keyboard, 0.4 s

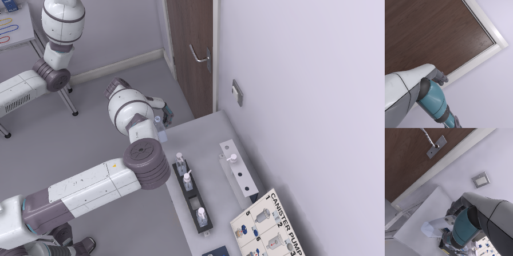R -205 1289 790, 14 92 -37, 94 0 35, 31, tips 21 32 153, 33 83 154, 9 83 154. L -185 688 976, 86 0 -52, -52 2 -86, 119, tips 21 14 152, 30 -130 154, 6 -130 154. Camera 1458, -4 86 51, 100 5 0

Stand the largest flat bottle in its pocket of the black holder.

R> d3 r67 s61 i2 l1 x15 thumb 0 -1 0 middle 0 -1 0
